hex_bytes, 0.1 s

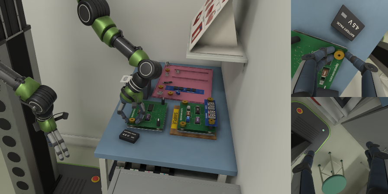R -332 721 815, 23 96 -17, 59 -28 -75, 126, tips 0 -75 146, 12 74 147, -12 74 147. L -46 660 934, 0 100 1, -100 0 -9, 25, tips 0 21 145, 12 -20 147, -12 -21 147. Base. Camera 1503, 1 51 86, 100 -2 0

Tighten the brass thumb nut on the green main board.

8047FF7FF80080080000080080080080080080080080080080A7FF7F37FB800538CE2800800800800800800800800800800800800
